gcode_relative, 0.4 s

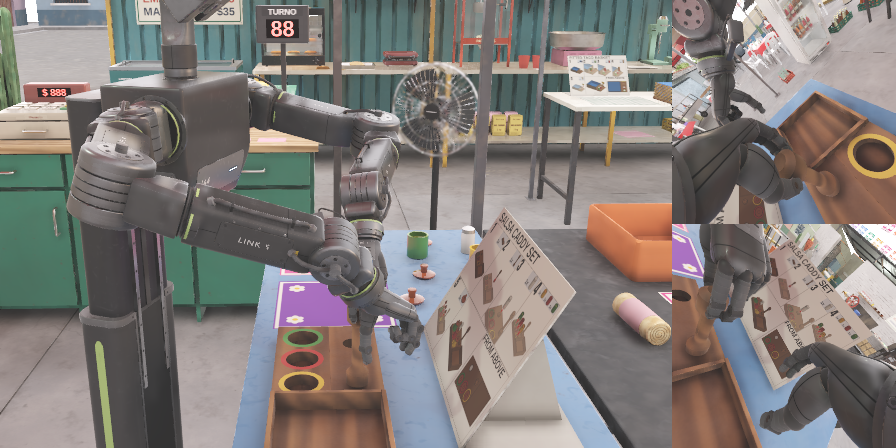R 538 -299 169, 0 0 -100, 66 75 0, 54, tips 13 6 105, 20 73 106, 5 73 105, -8 34 55, -18 33 50. L 456 -176 167, 2 0 -100, -31 95 0, 29, tips 13 -17 104, 20 -59 105, 5 -59 105, -9 -36 47, -18 -35 42. Base. Camera 768 -1231 670, -30 90 -31, 95 31 0

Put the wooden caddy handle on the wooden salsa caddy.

T1 G91 G1 X0.3 Y-0.2 Z-0.2 A0.0 B0.0 C0.0 S53.3
T2 G91 G1 X0.0 Y0.0 Z0.0 A0.0 B0.0 C0.0 S33.3
T2 M100 (thumb) -0.2 22.2 5.1
T2 M100 (index) 1.1 -13.3 2.7
T2 M100 (middle) 0.3 -11.8 2.9
